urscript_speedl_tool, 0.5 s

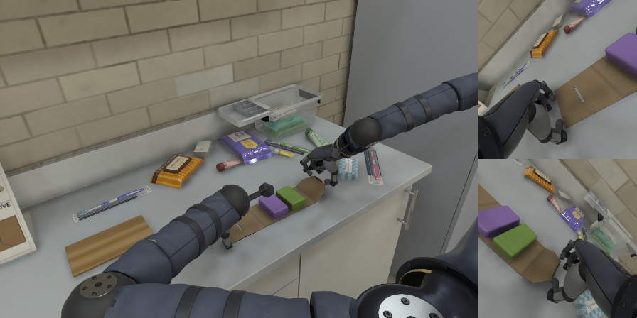R 198 573 792, -3 100 3, -68 -5 73, 27, tips 15 18 106, 16 76 107, 6 43 74, -10 40 66, -22 39 60. L -86 603 608, -1 100 2, 54 3 -84, 27, tips 15 -18 106, 16 -76 107, 6 -43 74, -10 -40 66, -22 -39 60. Base. Camera 600, -3 52 85, 100 6 0

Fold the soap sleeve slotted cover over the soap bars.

speedl(in_tool([0.060, 0.010, -0.040, 0.04, 0.05, 0.32]), a=5) # right
rq_move(182) # right
set_thumb([0.000, 0.000, 0.000]) # right
set_index([0.000, 0.000, 0.000]) # right
set_middle([0.000, 0.000, 0.000]) # right
set_ring([0.000, 0.000, 0.000]) # right
set_little([0.000, 0.000, 0.000]) # right
speedl(in_tool([-0.002, -0.001, 0.000, 0.00, 0.00, 0.00]), a=5) # left
rq_move(182) # left
set_thumb([0.003, 0.000, 0.000]) # left
set_index([0.000, 0.000, 0.000]) # left
set_middle([0.000, 0.000, 0.000]) # left
set_ring([0.000, 0.000, 0.000]) # left
set_little([0.000, 0.000, 0.000]) # left
set_base([0.000, 0.000, 0.000])
